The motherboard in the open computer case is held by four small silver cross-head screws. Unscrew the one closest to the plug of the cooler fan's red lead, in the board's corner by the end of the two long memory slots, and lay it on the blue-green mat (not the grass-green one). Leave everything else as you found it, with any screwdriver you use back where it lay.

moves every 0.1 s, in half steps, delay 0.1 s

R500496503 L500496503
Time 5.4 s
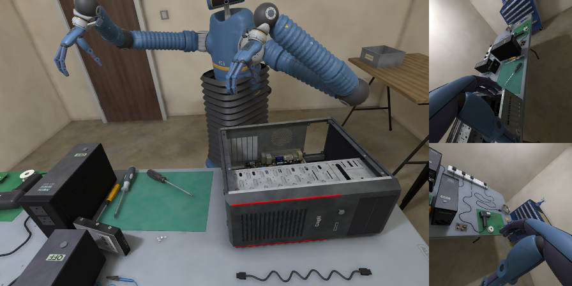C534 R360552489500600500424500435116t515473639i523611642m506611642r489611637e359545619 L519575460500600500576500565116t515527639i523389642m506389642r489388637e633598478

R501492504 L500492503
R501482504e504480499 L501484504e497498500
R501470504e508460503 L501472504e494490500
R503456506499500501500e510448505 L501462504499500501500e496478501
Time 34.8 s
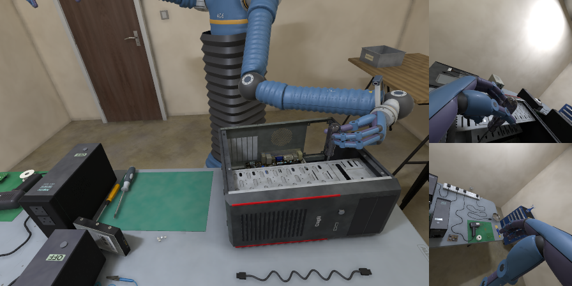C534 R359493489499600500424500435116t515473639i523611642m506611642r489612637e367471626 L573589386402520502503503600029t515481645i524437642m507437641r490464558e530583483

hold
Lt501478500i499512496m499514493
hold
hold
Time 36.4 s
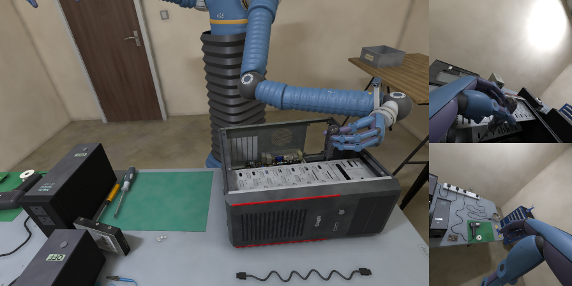C534 R359493489499600500424500435116t515473639i523611642m506611642r489612637e367471626 L572590386402520502503503600029t515481645i524437642m506437641r490464558e530583483

Lt502476499i498513495m499515493
hold
hold
L501494501
L500492500
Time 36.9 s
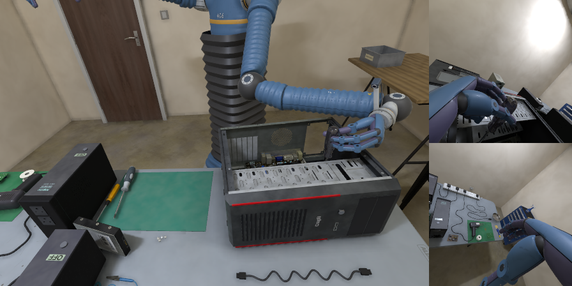C534 R359493489499600500424500435116t515473639i523611642m506611642r489612637e367471626 L572591386402520502503503600029t515481645i524437642m506437641r490464558e530584483

L499492499
L497494497
hold
hold
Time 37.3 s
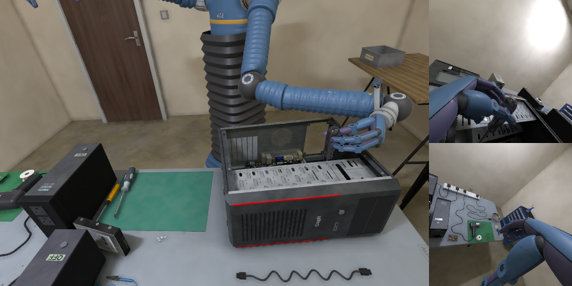C534 R359493489499600500424500435116t515473639i523611642m506611642r489612637e367471626 L572590385402520502503503600029t515481645i524437642m506437641r490464558e530583483

hold
L499496501
hold
L499498501
L501500501
hold
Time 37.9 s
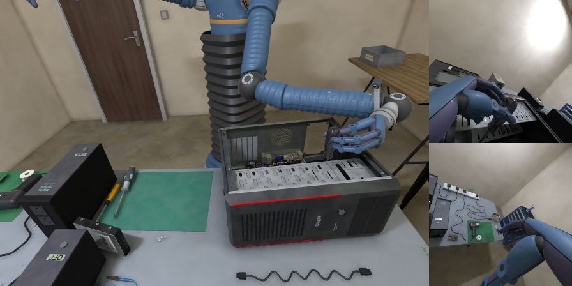C534 R359493489499600500424500435116t515473639i523611642m506611642r489612637e367471626 L572591384402520502503503600029t515481645i524437642m506437641r490464558e530583483

L500502503
L500504503
L500506503t499476499
L500506503
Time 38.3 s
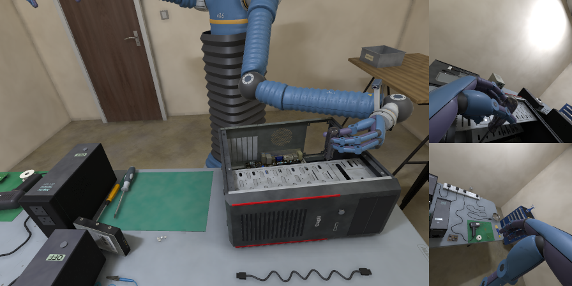C534 R359493490499600500424500435116t515473639i523611642m506611642r489612637e367471626 L572591384402520502503503600029t516481645i524437642m506437641r490464558e531584483

hold
hold
L500504506501494501500
L501504507500488500500t497477499
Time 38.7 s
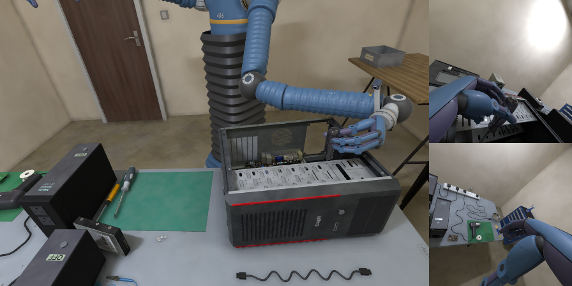C534 R360493489499600500424500435116t515473639i523611642m506611642r489612637e367471626 L572591384402519501501503600028t516481645i524437642m506437641r490464558e530584483

L501504510500480500500
L501504513500474500500
L498504513500472500500e444498519
L498504510500472500500
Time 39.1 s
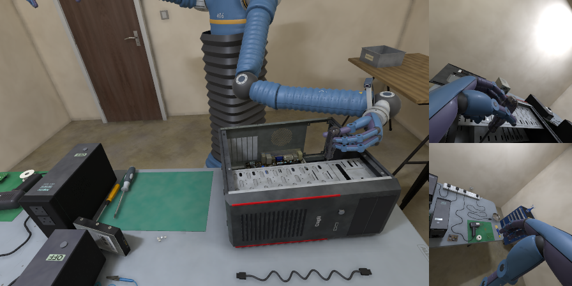C534 R359493490499600500424500435116t515473639i523611642m506611642r489612637e367471626 L573591385403519484484504599029t516481645i524437642m506437641r490464558e521584487

L498504510499476501500t497478499m500514493
L500504508499484501500
L500504506500492500500
hold
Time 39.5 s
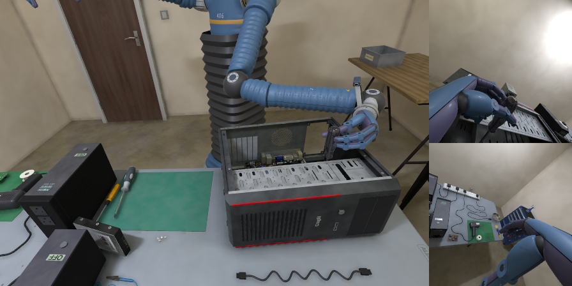C534 R359493489500600500424500435116t515473639i523611642m506611642r489612637e368471626 L573591385406519472472505596029t516481645i524437642m506437641r490464558e515583489

hold
hold
L498504507500486500500
L495504510500472500500
L493504513499454499500t496478499m499513494
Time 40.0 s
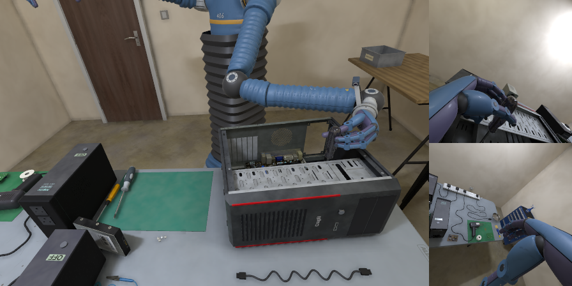C534 R360493489499600500424500435116t515473639i523611642m506611642r489612637e367471626 L573591385408519465466505594029t516481645i524437642m507437641r490464558e509582491

L491504514499438499500e381458546
L488502514500430500500
L488502514500428500500
R501496504 L488502514499430499500e383408542
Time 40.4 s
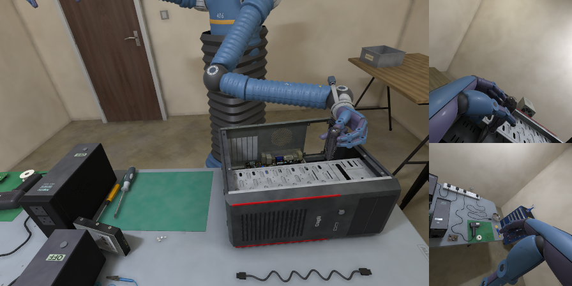C534 R359493489500600500424500435116t515473639i523611642m506611642r489612637e368471626 L572591385431519430429506571029t515481645i524437642m506437641r490464558e484571501

L488502511500434500500t497479499i498512495e395372519
L487502507500432500500i498512496e411350507
R501496501 L486500505500432500500e429372515
L487502504503444500500t497479500e450420522
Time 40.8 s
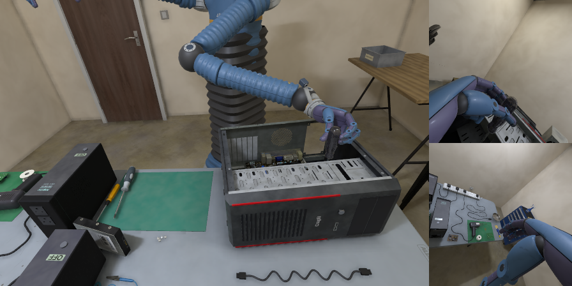C534 R359493490499600500424500435116t515473639i523611642m506611642r489612637e368471625 L572591386472517405405507529029t514481645i524437642m506437641r490464558e466543503

L493502504503462500500e471472525
L496502504503472500500t498481500m500512495e481504526
L497502503500474500500t498480500e483524532
L500502503500474500500t498478499i498513495m500513494e486548541
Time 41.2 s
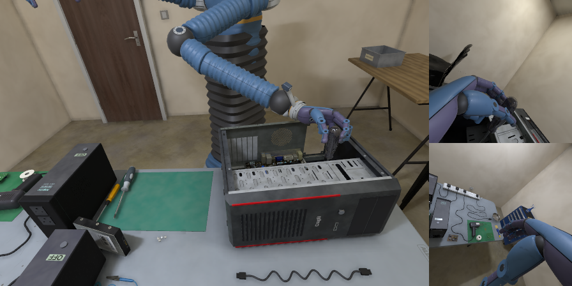C534 R359493490499600500424500435116t515473639i523611642m506611642r489612637e368471626 L572591386499518402400506502029t514481645i524437642m506437641r490464558e460538508

L497502503500476500500e489566549
L493502501500480500500t497476499i498514495m500514494e493546534
L496504501500482500500e496500507
L501504501501482499500e501440469
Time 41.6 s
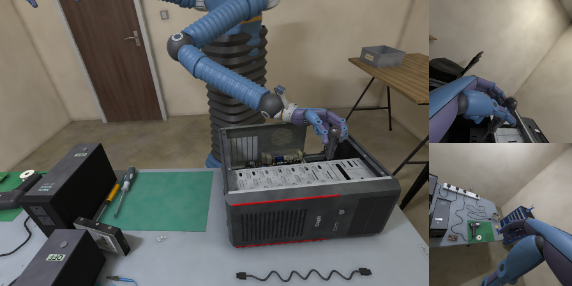C534 R359493489500600500424500435116t515473639i523611642m506611642r489612637e368471625 L571591385515518403401506486028t514481645i524437642m507437641r490464558e458545514

L503502503503482500500t498477499
L500504500501482501500
L499504501500480500500
L499504501500480500500
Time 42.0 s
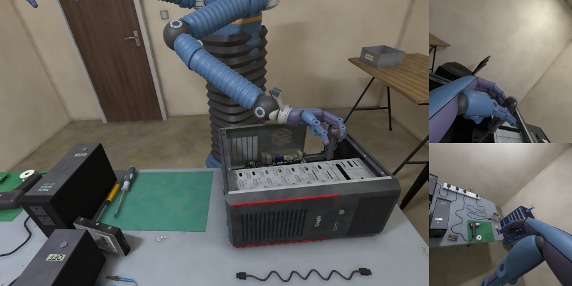C534 R359493490500600500424500435116t515473639i523611642m506611642r489612637e368471625 L572591385527518405404506474028t515481645i524437642m507437641r490464558e460524503

L497502500500478500500
L496502498500462500500
L493502496503444500500
L493502496504446502500
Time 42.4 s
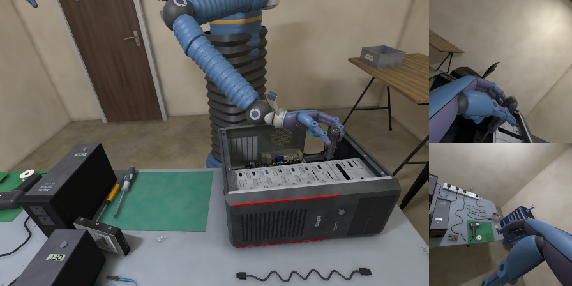C534 R359493490500600500424500435116t515473639i523611642m506611642r489612637e368471625 L572591385548517414412506452028t515481645i524437642m507437641r490464558e471505490

L496504498501462501500
L499504501500480500500
hold
hold
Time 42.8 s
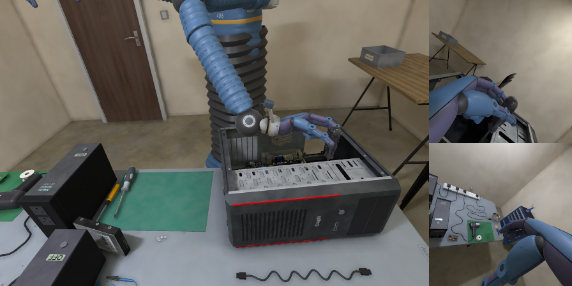C534 R360493489499600500424500435116t515473639i523611642m506611642r489612637e368471626 L571591385567518428426506433028t515481645i524437642m507437641r490464558e478500484

hold
L503496503
L503490503
R501496504 L504488504500510500500
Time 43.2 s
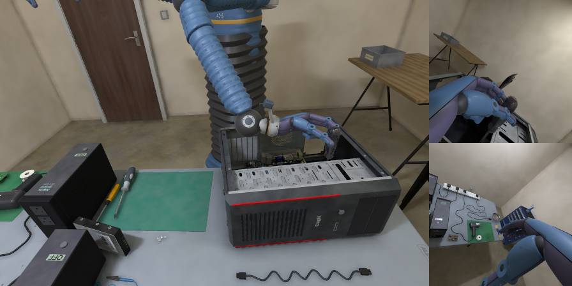C534 R359493489500600500424500435116t515473639i523611642m506611642r489612637e368471626 L571591385567518428426506433028t514481645i524437642m507437641r490464558e478500484

L507486507500526500500e471510525
L508488512499544499500
L509490513499558499500e421598580
Re503508489 L505494511501552499500t503479499i498512495e435610574
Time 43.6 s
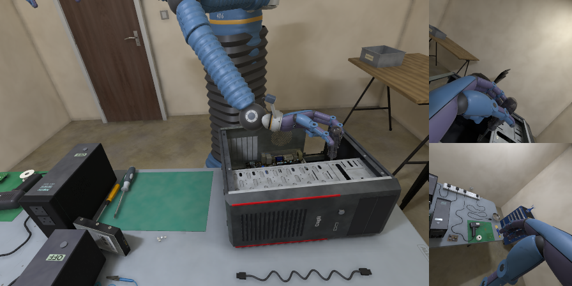C534 R360493489499600500424500435116t515473639i523611642m506611642r489612637e367471626 L572590385548518414412506452028t511480645i524438642m507436642r490464558e466509495

L503496509501532499500t504479500i498512496e466576546
R503504500501500499500 L505504506500516500500t504479500i498511496m499514493e488550519
R504492499 L506492500500512500500t504479500m499513494
L507496502500510500500t503480500
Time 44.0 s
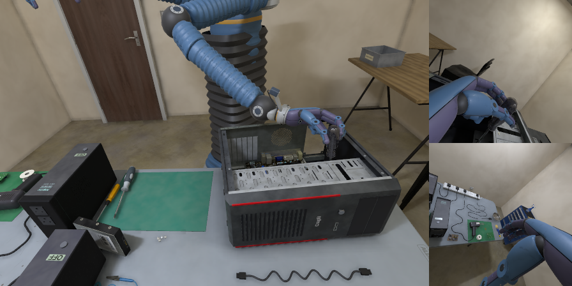C534 R359493489500600500424500435116t515473639i523611642m506611642r489612637e368471625 L572589386528519406404506473029t512481645i523437642m507437642r490464558e460523503

L503496506499510499500e488568534
L503492506497512500500t502478500i499512496m500514494
L501494504500512500500
L503494506500510500500
